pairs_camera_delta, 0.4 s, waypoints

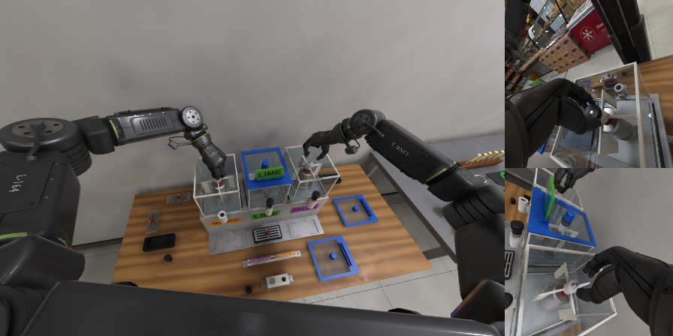R 224 -46 631, -1 63 78, -86 -40 31, 28, tips 13 19 105, 20 60 106, 6 60 105, -8 34 55, -18 33 50. L -132 20 615, 0 62 79, -74 -53 42, 23, tips 13 -22 105, 20 -57 106, 5 -57 105, -9 -36 47, -18 -35 43. Base. Head 5 52. Camera 845, 0 -62 -79

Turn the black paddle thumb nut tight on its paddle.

R: position x=+0 y=+0 z=+0 grip=-1 thumb thumb_x=+1 thumb_y=+0 thumb_z=+0 middle middle_x=+0 middle_y=+0 middle_z=+0 ring ring_x=+0 ring_y=+0 ring_z=+0 little little_x=-1 little_y=+0 little_z=-1 | L: position x=+0 y=+0 z=+0 rotation rx=+0.1 ry=-30.4 rz=-38.2 grip=+7 thumb thumb_x=+0 thumb_y=+4 thumb_z=+0 index index_x=+0 index_y=-5 index_z=+0 middle middle_x=+0 middle_y=-5 middle_z=+0 ring ring_x=+0 ring_y=+1 ring_z=+0 little little_x=+0 little_y=+0 little_z=+0 | base forward=+0 left=+0 turn_left=+0.0
